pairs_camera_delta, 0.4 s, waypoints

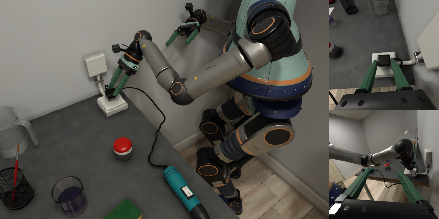R 52 -266 1040, -45 65 -61, -83 -5 56, 80. L -203 -77 1034, -54 81 23, -58 -56 60, 39. Camera 721, 0 -74 -68

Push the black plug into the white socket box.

R: position x=+0 y=+0 z=+0 rotation rx=+0.0 ry=+0.1 rz=+0.0 | L: position x=+0 y=+5 z=+5 rotation rx=+0.5 ry=+0.5 rz=+0.0 grip=-10
